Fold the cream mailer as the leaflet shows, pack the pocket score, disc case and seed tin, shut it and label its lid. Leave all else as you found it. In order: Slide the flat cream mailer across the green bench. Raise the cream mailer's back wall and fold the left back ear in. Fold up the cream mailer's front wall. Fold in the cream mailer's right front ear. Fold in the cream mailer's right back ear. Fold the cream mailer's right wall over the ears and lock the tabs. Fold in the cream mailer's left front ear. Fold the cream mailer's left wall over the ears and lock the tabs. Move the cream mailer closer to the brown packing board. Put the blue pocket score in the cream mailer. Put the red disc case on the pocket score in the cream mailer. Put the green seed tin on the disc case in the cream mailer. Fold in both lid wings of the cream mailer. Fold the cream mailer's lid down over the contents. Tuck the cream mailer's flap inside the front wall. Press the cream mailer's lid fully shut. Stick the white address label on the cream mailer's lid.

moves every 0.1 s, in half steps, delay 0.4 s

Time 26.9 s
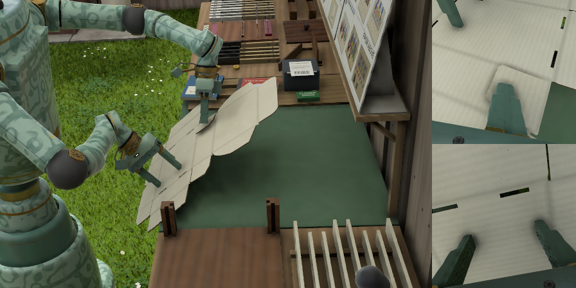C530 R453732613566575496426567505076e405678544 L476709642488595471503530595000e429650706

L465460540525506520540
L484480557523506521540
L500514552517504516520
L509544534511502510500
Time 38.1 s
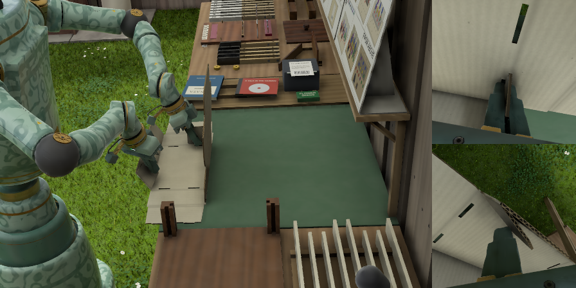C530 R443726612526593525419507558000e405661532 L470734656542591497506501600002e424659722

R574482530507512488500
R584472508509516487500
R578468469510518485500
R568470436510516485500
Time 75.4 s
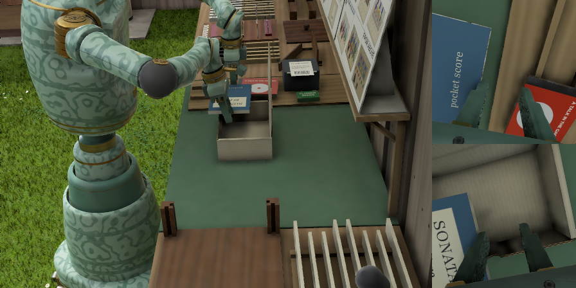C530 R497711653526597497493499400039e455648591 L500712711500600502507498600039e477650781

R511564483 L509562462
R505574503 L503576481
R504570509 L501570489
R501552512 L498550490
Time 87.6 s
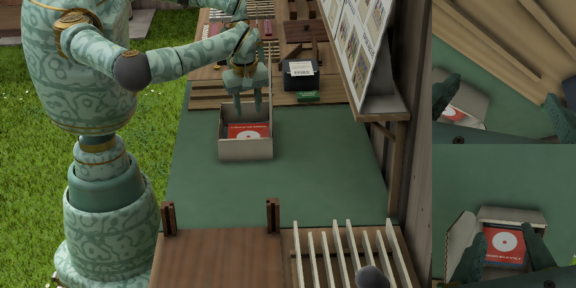C530 R509688620504599513403507476044e443636579 L511709733512591460591506541105e458663810

R502492505502506501500
hold
R500500500500500500500
hold
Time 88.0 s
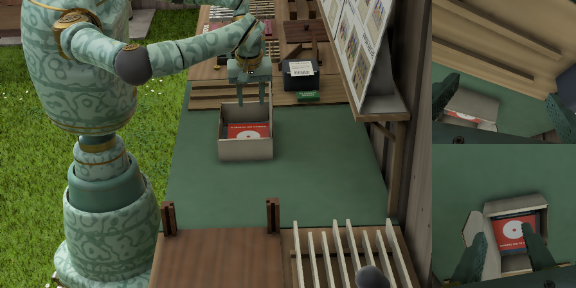C530 R511681621501598520400501501044e445633581 L512709745507587451599501516107e451663817

hold
L500498500 B503497500
B507492500
B511486500
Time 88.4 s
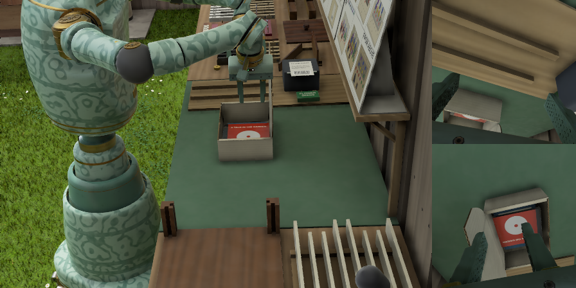C530 R512681622501598521400500504044e445632581 L512709746506586450599500513107e451664818

B516480500
R499500497 B519476500
B521475500
B522474500
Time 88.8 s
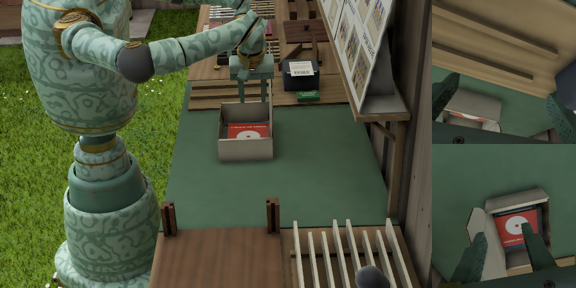C530 R513680621501598521400500504044e447632579 L513709745507586450599500513107e452663816

B522473500
B521475501
B518478501
B514482500
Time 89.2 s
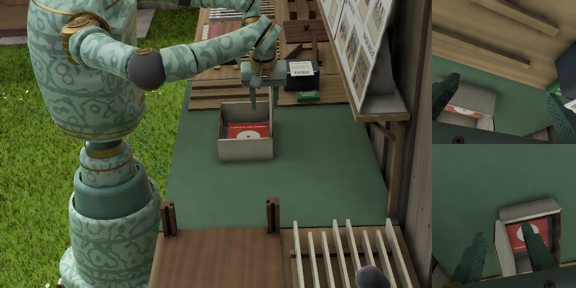C530 R520681610501598521400500504044e454632569 L521709734506586450599500513107e459664806

B510487500
B506493500
hold
hold
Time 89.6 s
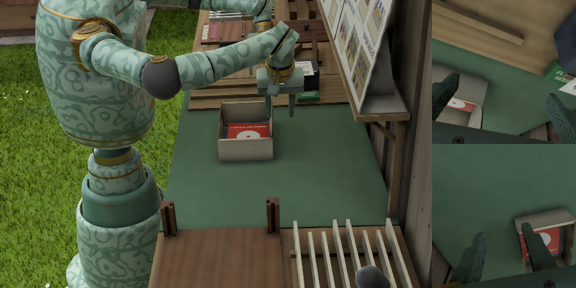C530 R529681599501598521400500504044e463632558 L529709723506586450599500513107e468663795

hold
hold
hold
hold
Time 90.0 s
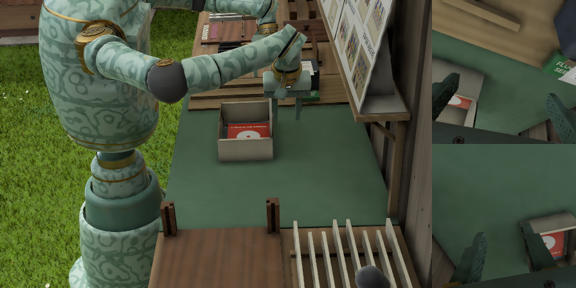C530 R532681595501598521400500504044e465632555 L532709719506586450599500513107e471663791

hold
L526518493512508499500
L553536485524516501500
L565542480528518503500
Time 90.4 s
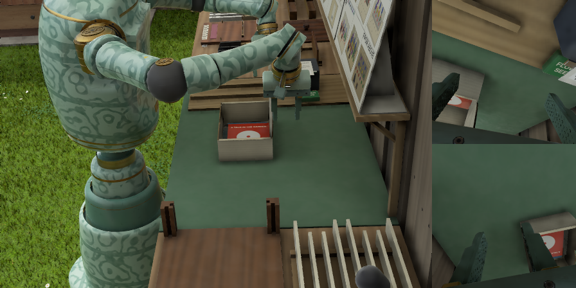C530 R532681595501598521400500504044e465632555 L532709719506586450599500513107e470663791

L563540483524514501500
L559538491519508499500
L556536496514504499500
L552534500512500499500
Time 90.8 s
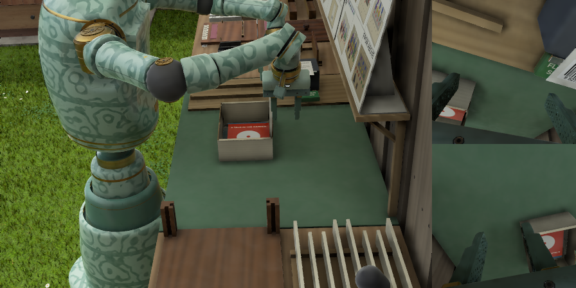C530 R532681595501598521400500504044e465632555 L541715717501592461600501504107e480664780

L545532501512500499500
L534530504515500497500
L523526508517500498500
L514526507517498498500
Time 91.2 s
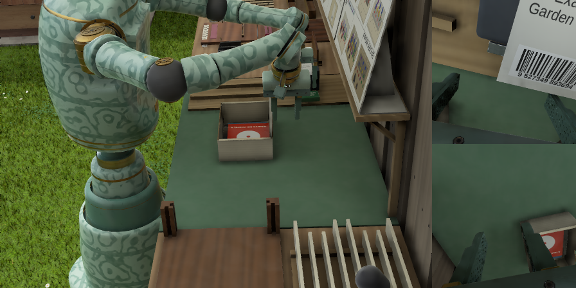C530 R532681595501598521400500504044e465632555 L552722716499596471600501500107e487665768

L510524507517498498500
L506512506512500499500
L501502503
hold
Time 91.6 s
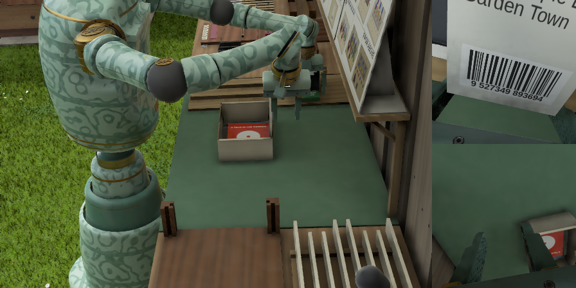C530 R532681595501598521400500504044e465632555 L559729717499598481600501500107e492664756

hold
hold
L500498500500500500463
hold
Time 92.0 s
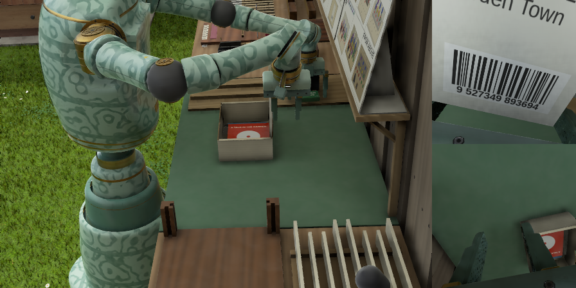C530 R532681595501598521400500504044e465632555 L560732718500599488600500500107e493664751

hold
hold
hold
hold
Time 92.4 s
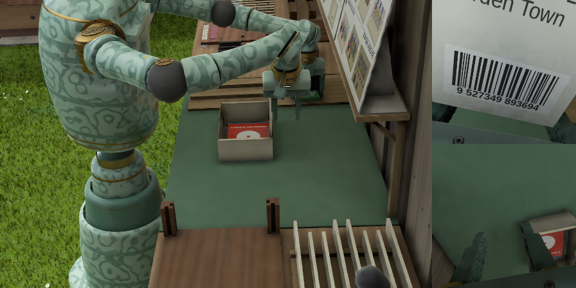C530 R532681595501598521400500504044e465632555 L560732718500599488600500500074e493664751

L496494498
L492486498
L484478496
L471474496
L459470496
L448462500
L440456502
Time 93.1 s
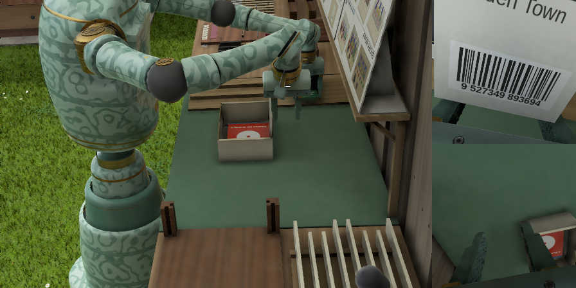C530 R532681595501598521400500504044e465632555 L559731717500599488600500500074e493664752

L435452507
L447462506
L474480502
L494494499
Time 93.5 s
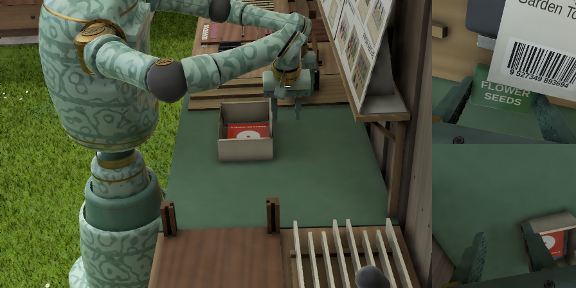C530 R532681595501598521400500504044e465632555 L551724717500599488600500500074e490664763

L498500499500500500500
hold
L499498502
hold
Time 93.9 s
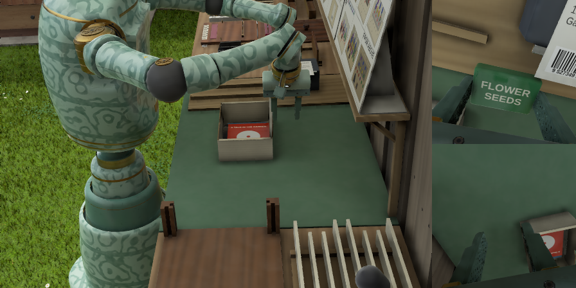C530 R532681595501598521400500504044e465632555 L541717718500599488600500500074e487661772

hold
L500496500
L500496500
L500498500
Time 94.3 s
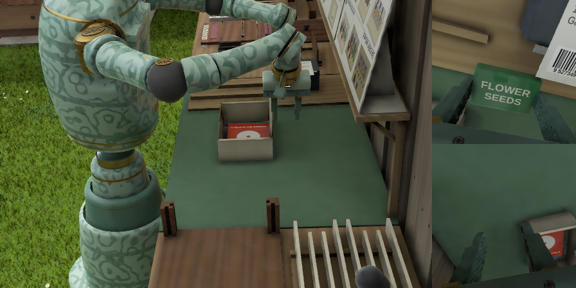C530 R532681595501598521400500504044e465632555 L541717718500599488600500500074e486661773

hold
hold
L457482500
L414466500
L394464499500502500500
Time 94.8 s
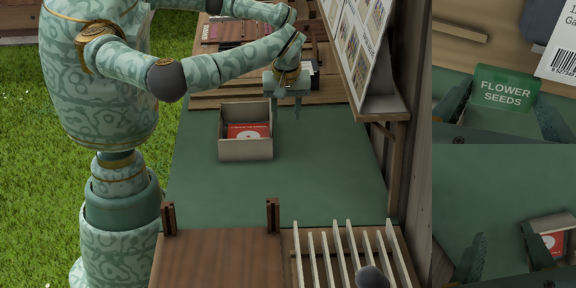C530 R532681595501598521400500504044e465632555 L541717718500599488600500500074e486661772

L392474490
L397484473499502502500
L409488454499502502500
L434492429
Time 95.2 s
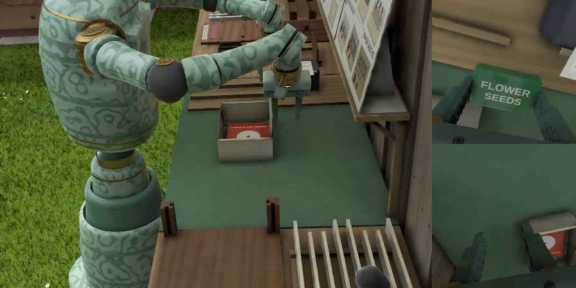C530 R532681595501598521400500504044e465632555 L530712718501599488600499500074e483660778

L462496405499504502500
L482500393
L492500392
L494498391500502500500
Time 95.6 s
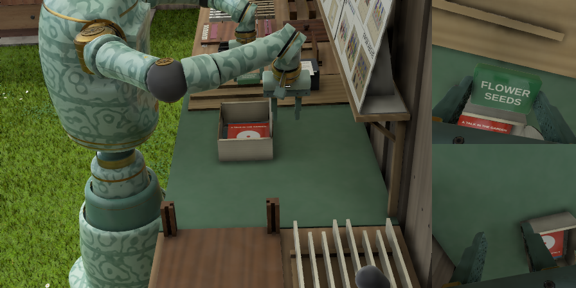C530 R532681595501598521400500504044e465632555 L509709710501599488600499499074e480657785

L494498391
L496502392
L498512397498502499500
L502536424
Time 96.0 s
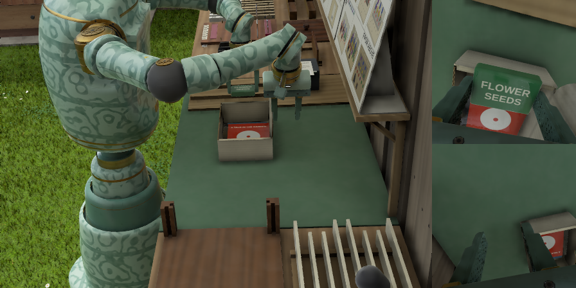C530 R532681595501598521400500504044e465632555 L506709688499599488600500497074e490658768

L504562454
L506568476
L505560487
L505546496
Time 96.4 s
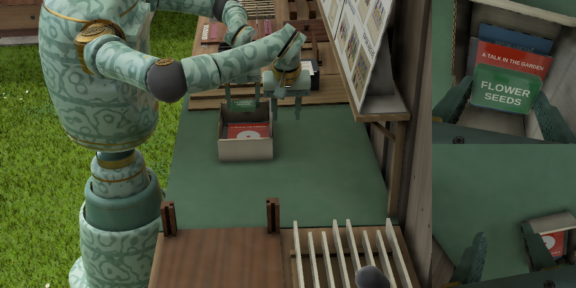C530 R532681595501598521400500504044e465632555 L505711665499599488600501495074e496659746

L503534499
L502518501
L499506502501500498514
hold
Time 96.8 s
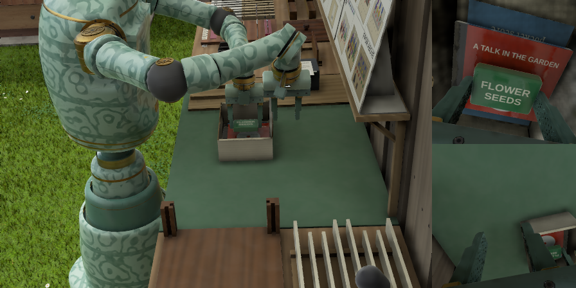C530 R532681595501598521400500504044e465632555 L506725660499599488600501496074e494667738

hold
hold
L499490502
L499454506
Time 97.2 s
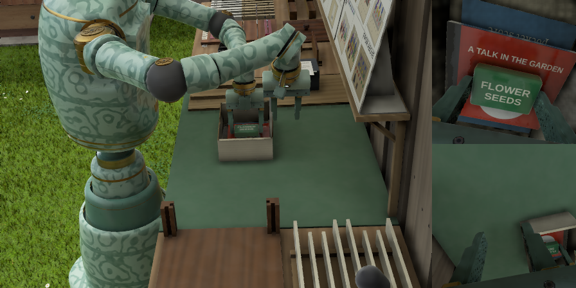C530 R532681595501598521400500504044e465632555 L506728660499599488600500496088e492670738

L497416514500500500460
L495398522499500502460
L496396529499500502471
L496398534e514436534
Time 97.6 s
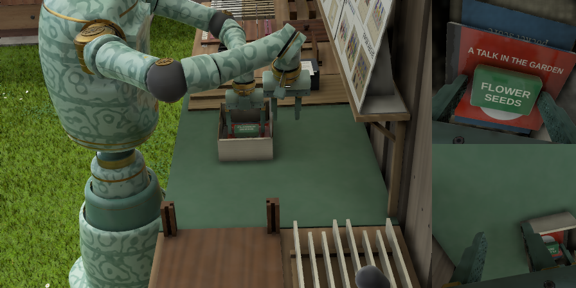C530 R532681595501598521400500504044e465632555 L506724660500599488600500496088e493668739

L496400538e509436534
L495398540
L494406537
L495440522
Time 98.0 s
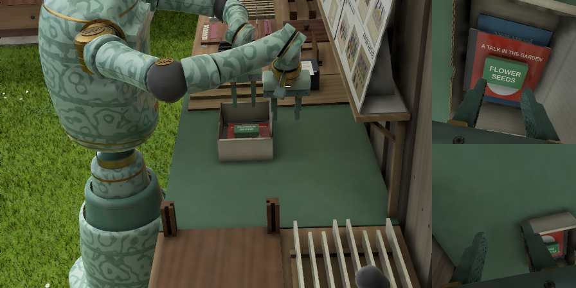C530 R532681595501598521400500504044e465632555 L506705665500599487600500496044e497657743

hold
hold
hold
L499498502
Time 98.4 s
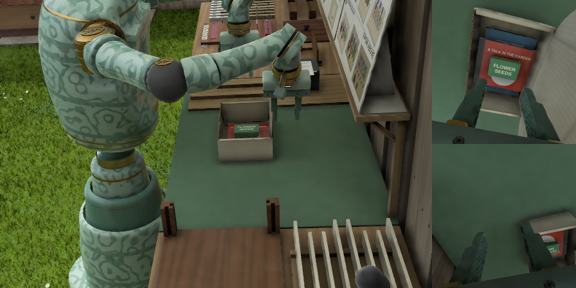C530 R532681595501598521400500504044e465632555 L505686673500599487600500495044e498642751

hold
L497498501
hold
hold
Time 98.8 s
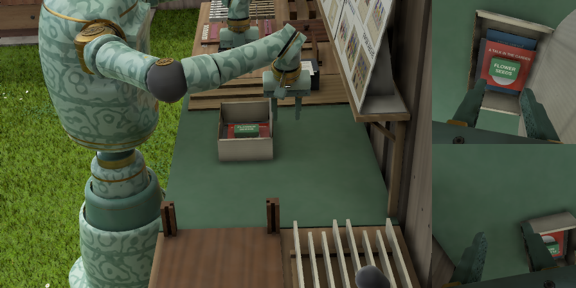C530 R532681595501598521400500504044e465632555 L505685673499599488600500495044e498640752

L499500502
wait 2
B498502500
B492510500
B484519500
B477528500
B472534501
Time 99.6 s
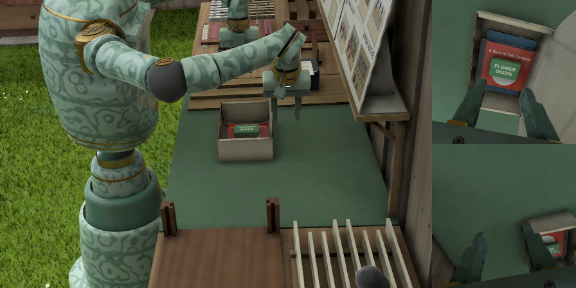C530 R532681595501598521400500504044e465632555 L505685674499599488600500495044e498640752

B470536500
B471535500
B475531500
B481523500
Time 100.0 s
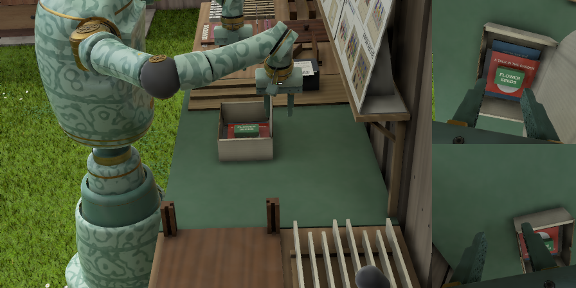C530 R525681605501598521400500504044e456632566 L497685683499599488600500496044e489640764

B489514500
hold
hold
hold
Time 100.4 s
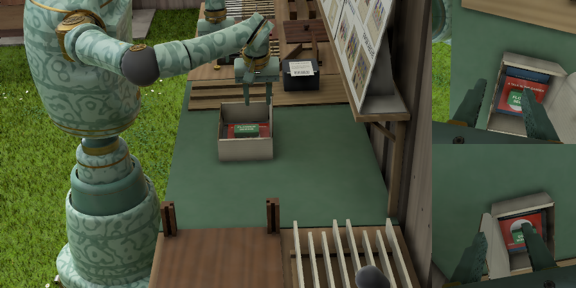C530 R514680619501598521400500504044e448632578 L487685697499599488600500496044e480640775

L497498501
hold
hold
hold
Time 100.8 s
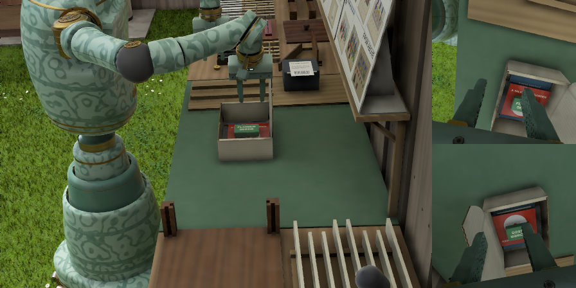C530 R512681622501598521400500504044e445632581 L485685700499599488600500496044e478640779

hold
hold
L538492500497500501500
R502500501 L579484501496500500500
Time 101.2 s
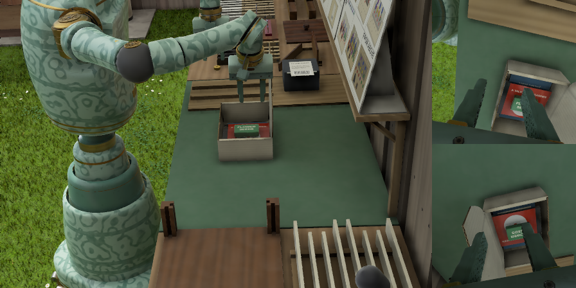C530 R512681622501598521400500504044e445632581 L484685701499599488600500496044e478640779

R516500499 L595484500494500499500
R529498497 L595486500494500499500
R533498497 L596490499494500499500
R535498498 L597496497494500499500
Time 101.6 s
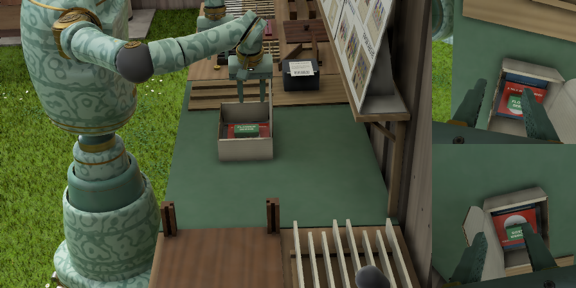C530 R512680622501598521400500504044e445632581 L490683701499599487600501496044e478640779

R535498498 L596498494494500499500
R532498499498502499500 L590500493495500497500
R521498500 L555500495
L519498499
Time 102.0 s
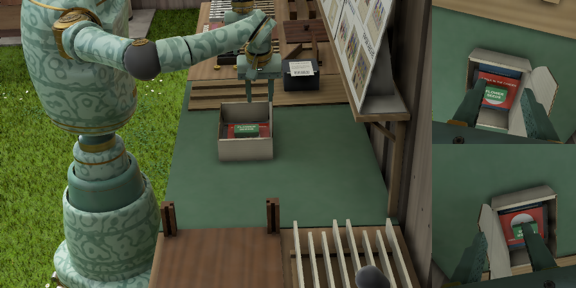C530 R518680622500598521400500504044e449632585 L511681700498598482600501496044e479641774

hold
hold
R499524506 L497524492
R499548511 L497548485
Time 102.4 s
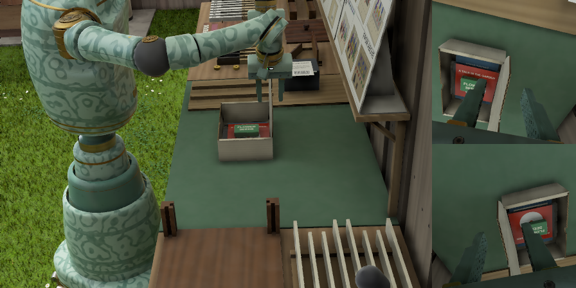C530 R524680622501598521400500505044e454632590 L526682699498598479600501495044e479641764

R498552512 L497554485
R499542511 L497544489
R499524506 L496524495
L498506499
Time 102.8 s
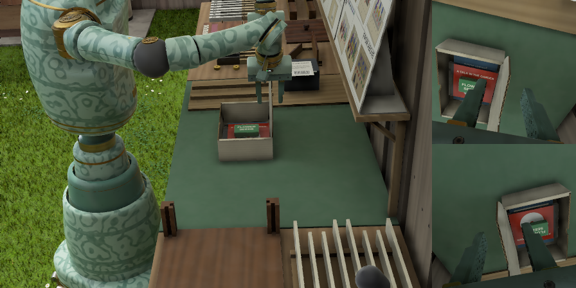C530 R524686623501598520400500505044e454635590 L526686698499598479600500496044e479644763

hold
R497498501500500500460 L500500500500500500460
R497498501500500500460 L500500500500500500460
R500498500500500500477 L497498501500500500474
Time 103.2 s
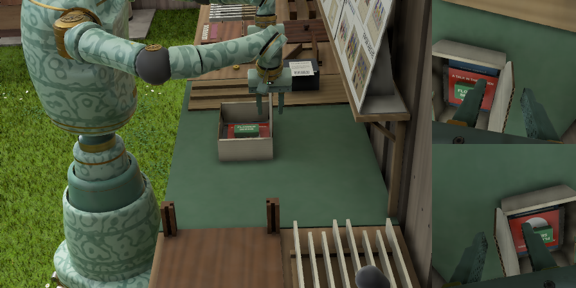C530 R524692624501598520400500505044e454638590 L526692696499598479600500496044e479648762

L497498501
hold
hold
R496500500500502500500 L499498502500498500500
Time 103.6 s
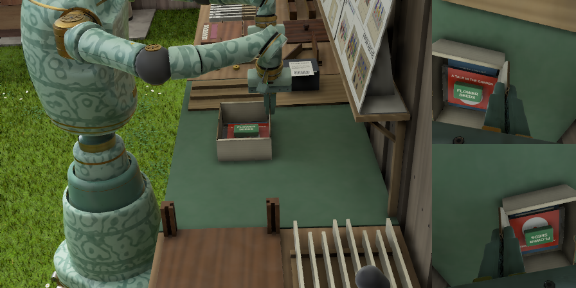C530 R524691624501598520400500505002e454638590 L526693696499598479600500496002e479648762

R491500500500516500500 L493498501500484500500
R486500501500530500500 L487498500499468497500
R483500502500538500500 L485498499499462497500
R482500504502538501500 L485498499498462499500
R484500505502538501500 L484498496498462499500
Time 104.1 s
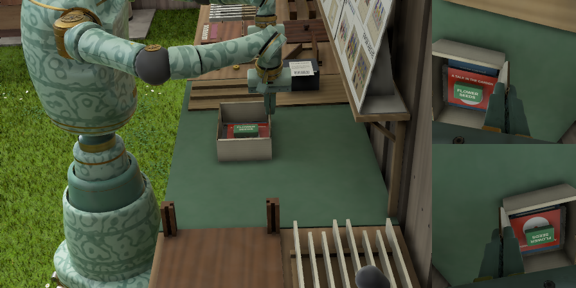C530 R524691624502598520400500507002e454638590 L525693696499598479600500498002e479648762

R484500505500538500500e482486483 L482498495499462497500
R483500507501538498500 L482498495499462497500
R482500509501538498500 L483498493499462497500
R484500509501538498500 L484498492499462497500
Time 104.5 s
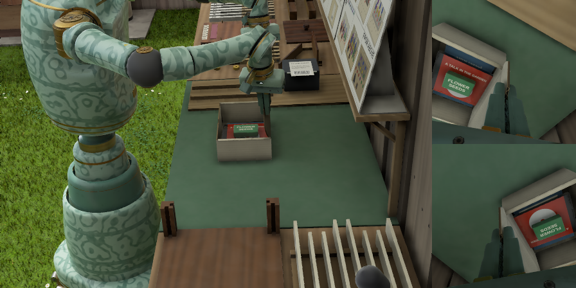C530 R520692625509598519406502533002e450637585 L522693696506598480597499525002e479648766

R484500509501538498500 L484498492497462496500
R483500511501538498500 L482498491497462496500
R485500512502538496500 L485498490498462495500
R485500512502538496500 L483500489497462494500
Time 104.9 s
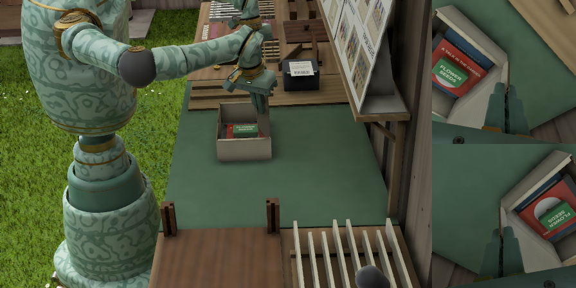C530 R517692626516597516419503559002e446635582 L519693695513597482586498552002e479646769

R485500512502538496500 L484500487497462494500
R485500515502538496500 L484500487497462494500e500492487
R487502516503536495500 L486500488497462494500e499496484
R487502516503536495500 L487502486495464493500
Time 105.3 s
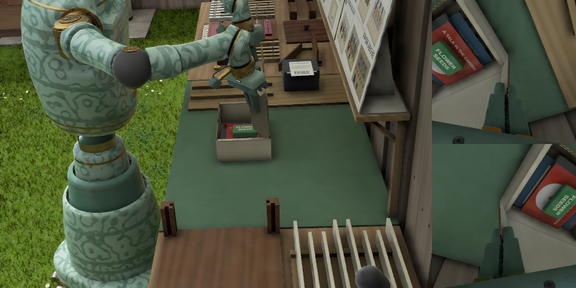C530 R514692628523596512440504580002e443634579 L516693693521597486567496574002e479644769

R487502516503536495500 L488502485496464491500
R488502514506536494500 L486502484496464491500
R489502517506536494500 L486502484496464491500
R491502518506536494500 L488502485494464490500
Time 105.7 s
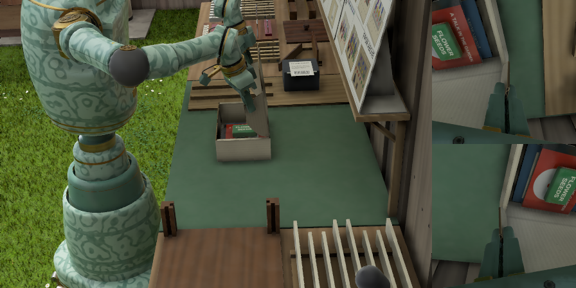C530 R511693631530595507466504594002e441633578 L513694691528595491542496591002e479642767

R489504517505532491500 L490504485493466487500
R480510512503520481500 L482510491496480478500
R474516507500506470500 L473516495499496468500
R470520505498498465500 L470520498500502462500
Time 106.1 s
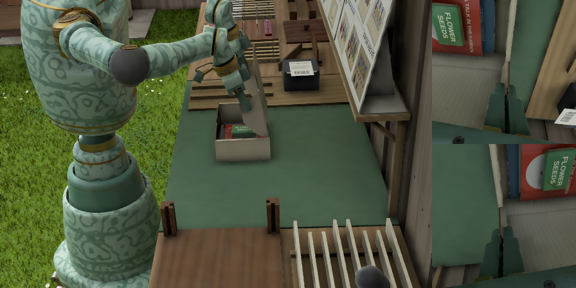C530 R509693633537593501495501600002e441633579 L510695688535593496514499599002e479640763

R470522505496496464500 L470522498500502462500
R474524507496498464500 L474526498500502462500
R477526506498498465500 L476528499500502462500
R478528507496498464500e487538495 L477530497501502460500
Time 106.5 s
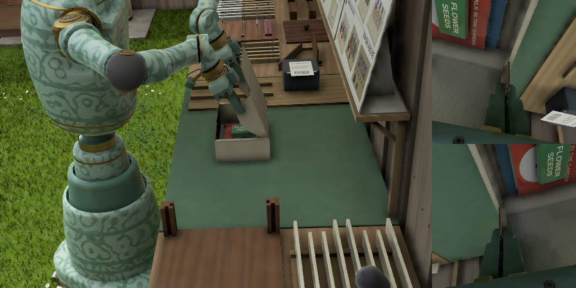C530 R504697635556583497508499600002e437637576 L505698687555584498501501600002e479640760

R479526505497498467500 L480528496501502464500e491544466
R487514507499496481500 L486518497500502478500e493536478
R494504506498496495500 Le497516489
hold
